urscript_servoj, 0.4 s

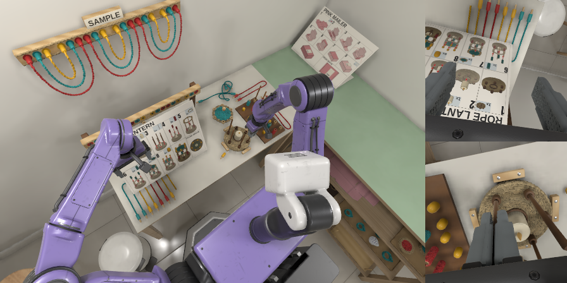R joints 151 9 -22 129 15 -25 -21, 362 -375 120, 0 0 -100, 6 100 0, 6. L joints 138 42 63 105 89 110 -161, 452 165 366, 0 0 -100, 0 100 0, 94. Torso joints 779. Base. Camera 121 182 1096, 30 -34 -89, -62 -78 9
servoj([2.6315, 0.1523, -0.3781, 2.2450, 0.2608, -0.4332, -0.3721]) # right
rq_move(239) # right
servoj([2.4043, 0.7401, 1.1069, 1.8287, 1.5557, 1.9120, -2.8117]) # left
rq_move(0) # left
set_torso([0.779])
set_base([0.000, 0.000, 0.0000])

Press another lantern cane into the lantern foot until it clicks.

servoj([2.5730, 0.1791, -0.3624, 2.2320, 0.2481, -0.3720, -0.3910]) # right
rq_move(255) # right
